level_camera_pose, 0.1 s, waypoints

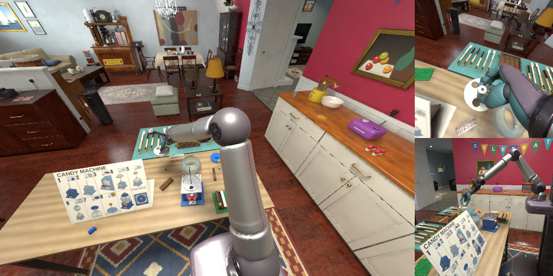R -269 582 573, -44 89 -8, -17 1 98, 13, tips 15 32 124, 24 59 125, 6 60 125, -10 43 56, -22 42 51. Base. Camera 853, 0 66 75, 100 0 0
R433646393456589492483501598013t500500500i500500500m500500500r500500500l500500500 B500500500

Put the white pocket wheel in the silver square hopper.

R453630383455589491482501598000t502520493i498490496m499490496l501499501
